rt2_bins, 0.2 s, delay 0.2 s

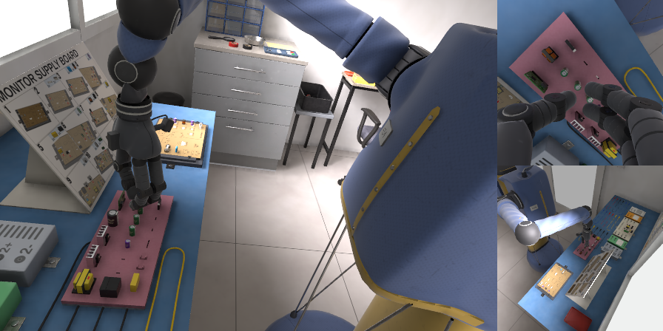R 641 85 95, -2 4 -100, -81 59 4, 9, tips 0 -16 177, 15 15 178, -15 15 178. Camera 427 577 531, 0 -84 -53, -98 -11 17

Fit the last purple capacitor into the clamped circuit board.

0 128 146 120 130 127 109 241 128 128 128 128 128 128 128 128 128
